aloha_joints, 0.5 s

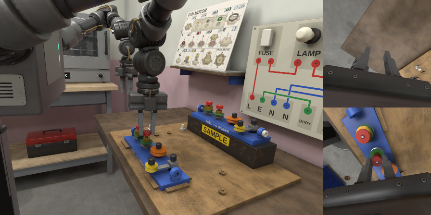R joints 114 17 -117 128 -61 6 -69, 402 -133 87, 0 0 -100, 100 -5 0, 25. L joints 126 42 -124 137 -66 12 -141, 390 284 135, 0 0 -100, 63 -77 0, 33. Torso joints 718. Camera 271 -692 316, 29 92 -26, 96 -29 5
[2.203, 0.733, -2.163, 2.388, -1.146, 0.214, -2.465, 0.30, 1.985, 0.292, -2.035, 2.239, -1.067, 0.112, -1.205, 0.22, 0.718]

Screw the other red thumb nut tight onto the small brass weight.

[2.202, 0.731, -2.163, 2.387, -1.145, 0.214, -2.465, 0.30, 1.966, 0.305, -2.012, 2.231, -1.092, 0.121, -0.026, 0.00, 0.718]
